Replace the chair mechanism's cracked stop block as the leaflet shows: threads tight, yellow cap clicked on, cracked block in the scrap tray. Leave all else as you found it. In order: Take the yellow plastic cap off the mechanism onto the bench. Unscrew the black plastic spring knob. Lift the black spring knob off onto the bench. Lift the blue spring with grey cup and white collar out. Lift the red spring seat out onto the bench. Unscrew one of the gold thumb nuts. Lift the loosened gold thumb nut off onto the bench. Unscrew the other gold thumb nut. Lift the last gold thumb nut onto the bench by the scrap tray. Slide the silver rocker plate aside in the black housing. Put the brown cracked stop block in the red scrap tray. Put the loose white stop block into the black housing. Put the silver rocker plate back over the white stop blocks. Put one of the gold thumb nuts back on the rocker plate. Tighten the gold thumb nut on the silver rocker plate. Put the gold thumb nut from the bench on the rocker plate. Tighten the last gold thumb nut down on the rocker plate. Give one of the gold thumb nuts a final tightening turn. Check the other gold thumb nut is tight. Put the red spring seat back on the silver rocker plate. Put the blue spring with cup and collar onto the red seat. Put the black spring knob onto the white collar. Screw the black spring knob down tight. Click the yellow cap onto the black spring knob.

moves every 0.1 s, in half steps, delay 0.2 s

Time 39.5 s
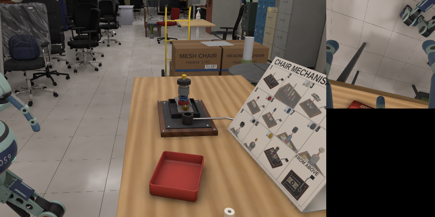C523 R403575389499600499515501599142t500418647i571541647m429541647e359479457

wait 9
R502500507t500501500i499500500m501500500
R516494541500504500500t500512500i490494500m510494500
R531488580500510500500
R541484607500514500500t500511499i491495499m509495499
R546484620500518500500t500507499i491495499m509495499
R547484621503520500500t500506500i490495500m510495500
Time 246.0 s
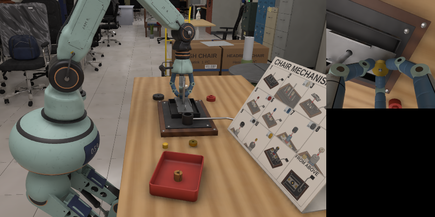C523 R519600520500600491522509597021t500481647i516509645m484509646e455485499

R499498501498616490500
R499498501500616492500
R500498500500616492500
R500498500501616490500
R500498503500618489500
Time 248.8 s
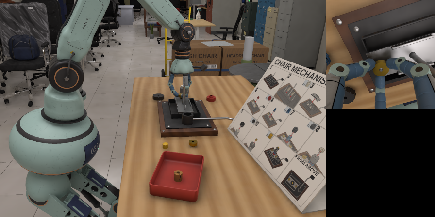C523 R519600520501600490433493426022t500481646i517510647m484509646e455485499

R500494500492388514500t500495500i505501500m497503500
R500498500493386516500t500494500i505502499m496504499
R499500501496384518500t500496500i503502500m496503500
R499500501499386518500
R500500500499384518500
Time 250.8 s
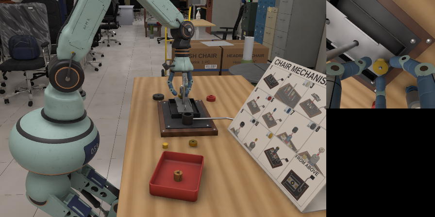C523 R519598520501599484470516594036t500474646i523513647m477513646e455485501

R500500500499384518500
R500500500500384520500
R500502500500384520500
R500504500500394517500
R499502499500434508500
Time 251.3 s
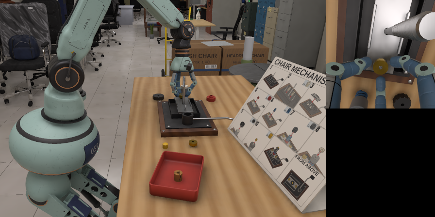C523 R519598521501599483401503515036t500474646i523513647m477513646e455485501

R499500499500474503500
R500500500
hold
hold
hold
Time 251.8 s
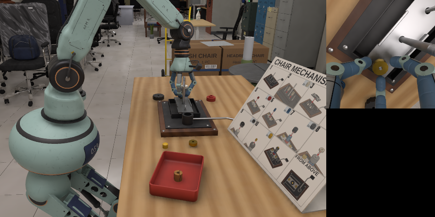C523 R519599520501599483403497475036t500474646i523513647m477513646e455485501

hold
R500502500
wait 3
R500502500500502500500t500504500i495497500m504498500
R500504500503504500500
R501504499508504500500t500504500i495497500m504497500
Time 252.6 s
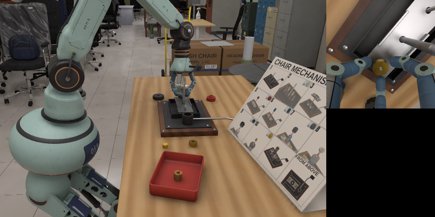C523 R519599520501599483403497475036t500474646i523513647m477513646e455485501

R500500497514504500500t500504500i495497500m504497500
R500498497511506500500t500504500i499499499m504497500
R500500500506516500500t500504500m504498500
R500502500501554496500t500502499i495497498m504498498
R500500500500594492500t500507497i487494495m510494495
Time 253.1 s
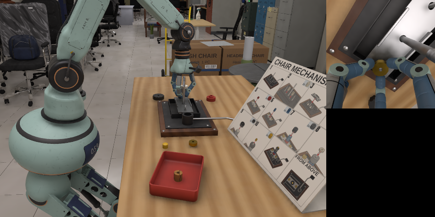C523 R519599520501600491402499481025t500480647i518510647m482510647e455485499

R499500499500612492500t500511494i481491491m515491491
R500500500500616492500t500512494i482491491m515490491
R500500500500618492500m515492491
R500498500498616490500m515492492
R500498500498616490500
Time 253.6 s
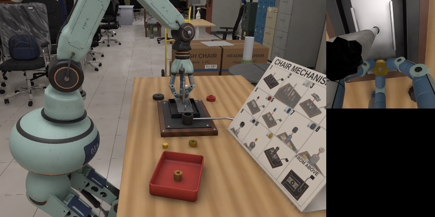C523 R519600520500600491424506565021t500481646i516509646m484508646e455485499

R500498500501616490500
R500498500501616490500
R500498500498616490500
R499498501498614490500
R499498501500614492500
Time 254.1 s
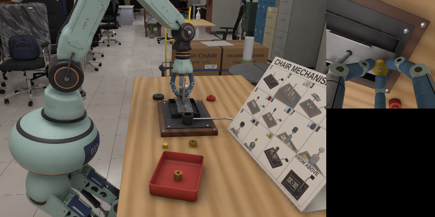C523 R519600520500600491523508597021t500481646i516509646m484508646e455485499

R500498500501616490500
R500498500498616490500t500512494i485491492m517493491
R499498501498616490500
R499498501498614490500
R499498501500618489500
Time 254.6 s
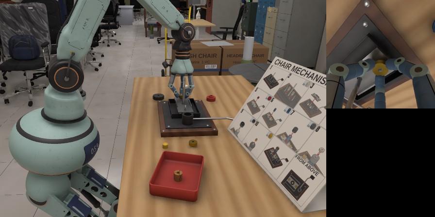C523 R519600520500600491596502526021t500481646i515509646m483509647e455485499

R499498501501616490500
R500498500500616492500
R500498500500614492500
R500498500498618490500
R500498500498616490500
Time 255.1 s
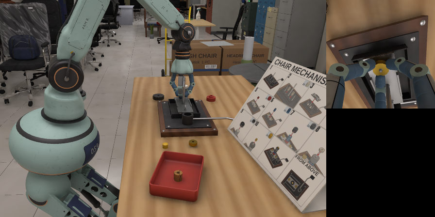C523 R519600520500600492576495435021t500482645i516509646m483509647e455485499

R500498500498616490500
R500498500500616492500
R500498500500614492500
R500498500500608492500
R500498500500568494500
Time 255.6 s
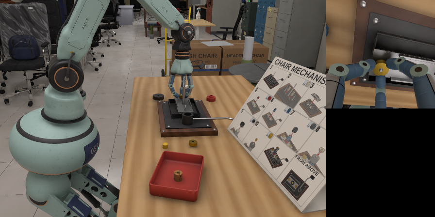C523 R519600520500600492467492406021t500482645i516509647m484509646e455485499

R500498500499526499500
hold
hold
hold
hold
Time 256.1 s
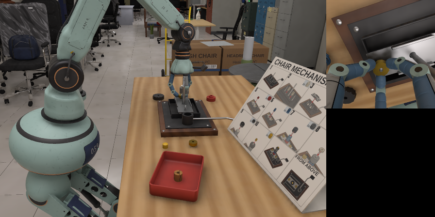C523 R519600520500600491432494427021t500482645i517509647m484509646e455485499

hold
R500496500
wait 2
R500496500499498499500t500508497i487493494m512493494
R500494500496488501500t500503499i495498498m504498498
R500492500492448506500t500499500i501500500m499501500
R501492501490408510500t500497500i503501500m498502500
R499492501492388514500t500495500i505502500m497503500
R499496501495384517500t500494500i506503499m496503500
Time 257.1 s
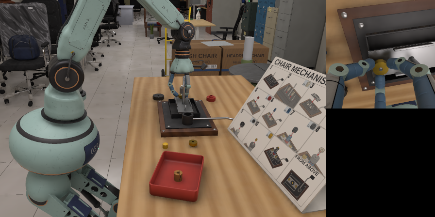C523 R519599520500599487453489412025t500480646i517511647m482510647e455485500

R500500500497384517500t500496500i504503499
R500502500499384518500i502501500
R500500500499384518500
R500500500499384518500t500500501
R500500500500384520500
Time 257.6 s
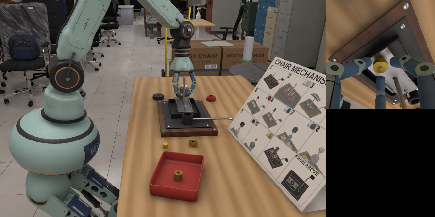C523 R519598520501599484557486419036t500474646i523513647m478513647e455485501

R500500500500386520500
R500500500499384518500
R500500500499384518500
R500500500500384520500
R500500500500384520500
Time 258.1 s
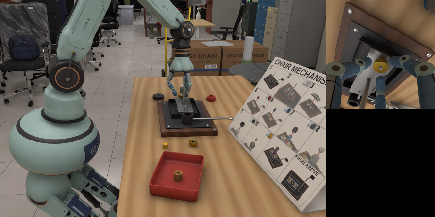C523 R519598520501599483599501513036t500474647i523513647m478513647e455485501

R500500500499386518500
R500500500499384518500
R500502500499384518500
R500500500499384518500
R500500500500384520500
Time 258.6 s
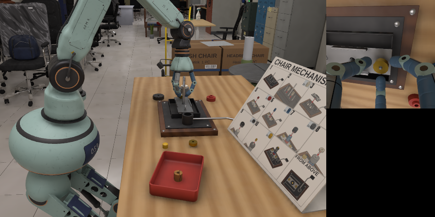C523 R519598520501599483544515589036t500474647i523513647m478513647e455485501

R500500500500384520500
R500500500499384518500
R500500500499382518500
R500500500500384520500
R500500500502386518500
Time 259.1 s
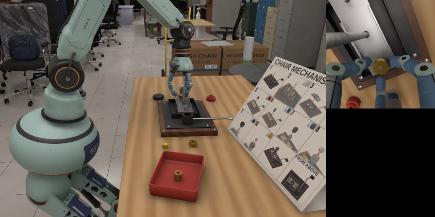C523 R519598520501599483432513572036t500474647i523513647m478513647e455485501

R500502500500384517500
R499504499499392516500
R500502500500432511500
hold
R500500500500496500500
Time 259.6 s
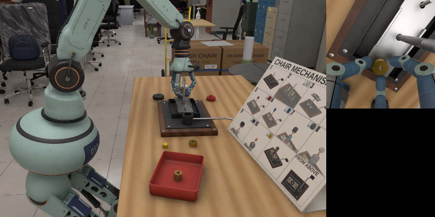C523 R519599520501599483402498480036t500474647i523513647m478513647e455485501

hold
hold
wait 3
R500502500
hold
hold
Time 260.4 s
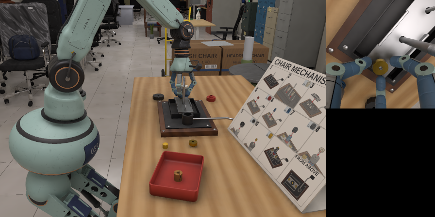C523 R519599520501599484403497475036t500474647i523513647m478513647e455485501

hold
R500502500500502500500t500506500i495497500m505497500
R500504500500504500500
R501504499508504500500t500506500i494497500
R501500499516504501500t500506500i494497500m505497500
R500498497511506500500t500501500i498500500m505497500
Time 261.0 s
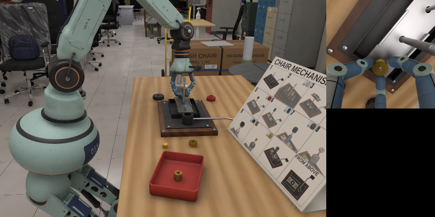C523 R519599520501599484403497477028t500479647i520511647m481511647e456486501

R500500500504516499500t500505498i493496497m506496497
R500502500501554496500t500510495i488493493m512493493
R500500500500594492500i487493493
R500500500500612492500t500510495i487493493m511492493
R500500500500614492500t500511495i486493493m513492493
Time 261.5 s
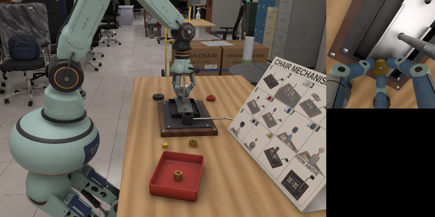C523 R519600520500600491400500496022t500481647i517509647m484510647e455485499

R500498500500616492500t500513494i484492492m514491492
R500498500500616489500t500514493i484492491
R500498500500616489500
R500498500500614492500
R500498500500614492500
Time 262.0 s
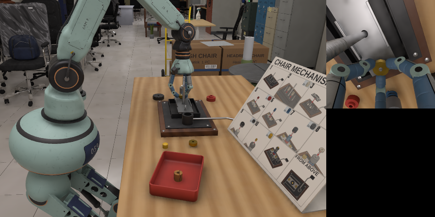C523 R520600520501600491449508586021t500481647i517509646m484509646e455485499

R499498501498616490500
R499498501498618490500
R500498500501614490500
R500498500501616490500i486492493m516491491
R499498501500616492500
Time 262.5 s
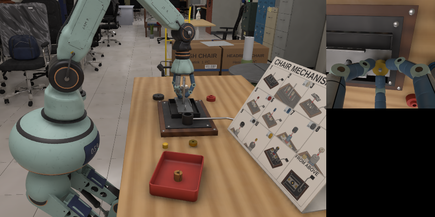C523 R519600520500600491552508585021t500481647i516509645m483509646e455485499

R499498501498616490500
R500498500498616490500
R500498500498616490500
R501498501498616490500
R501498501500614489500
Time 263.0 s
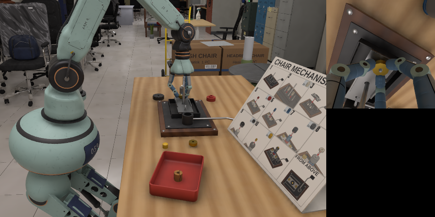C523 R519600520500600491600499494021t500482646i516509646m483509647e455485499

R501498501501616490500t500513494i487490493m517490490
R500498500500616492500
R500498500498614490500
R501498501498616490500
R501498501498618490500
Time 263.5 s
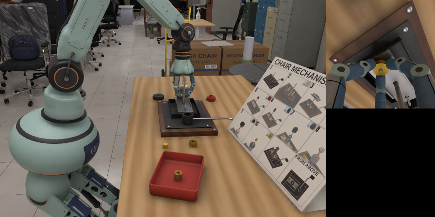C523 R519600520500600492541493409021t500482646i516510646m483510647e455485499

R500498500500616492500
R500498500500608492500
R501498499500568494500
hold
hold
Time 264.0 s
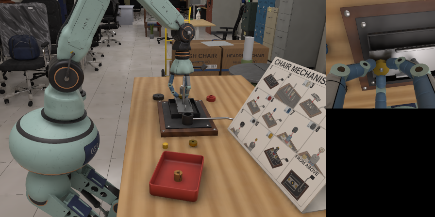C523 R519600520500600492440494420021t500482646i517509647m484510646e455485499

hold
R500496500497498500500t500506497i492495496m508494495
R500494500494488500500t500499500i499500500m501500500
R500494500492448506500t500498500i502501500m498501500
R501492501490408510500t500496500i504502500m497502500
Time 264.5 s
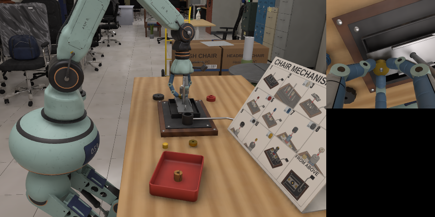C523 R519600520501600491432494427022t500482646i517509647m484510647e455485499

R501494501492390514500t500494500i506502500m495503500
R500498500493388516500i504502500m495503500
R499500501496388518500m497502500
R499500501499388518500
R500500500500390517500
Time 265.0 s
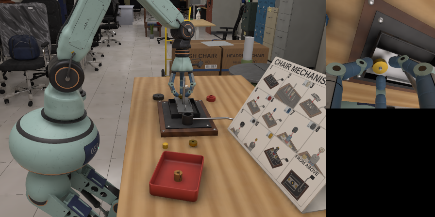C523 R520598520501599484504484401034t500475646i522512647m479513647e455485501

R499502499500388517500
R499502499499388518500
R500500500499388518500
R501500501499388518500
R500500500499386518500
